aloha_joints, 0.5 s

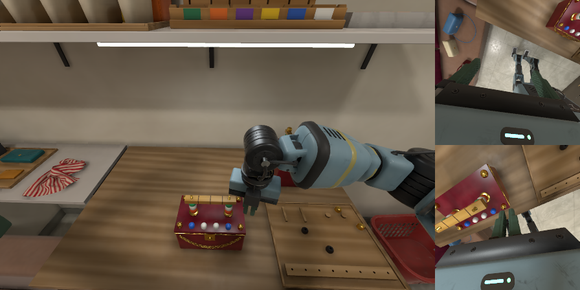R joints 96 36 -79 116 -96 97 -78, 405 -127 991, -1 1 -100, -39 -92 0, 8. L joints 133 69 -75 130 -56 112 -111, 289 301 1206, 0 0 -100, 0 -100 0, 110. Torso joints 474. Base. Head -7 37. Camera 153 -10 1408, 79 -10 -60, -12 -99 0
[2.315, 1.206, -1.311, 2.272, -0.982, 1.953, -1.938, 1.00, 1.674, 0.625, -1.387, 2.030, -1.680, 1.695, -1.361, 0.07, 0.474, 0.000, 0.000, 0.000, -0.121, 0.650]

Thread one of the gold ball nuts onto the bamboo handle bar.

[2.314, 1.207, -1.312, 2.272, -0.983, 1.952, -1.939, 1.00, 1.706, 0.792, -1.346, 2.046, -1.624, 1.712, -1.149, 0.27, 0.474, 0.000, 0.000, 0.000, -0.122, 0.650]
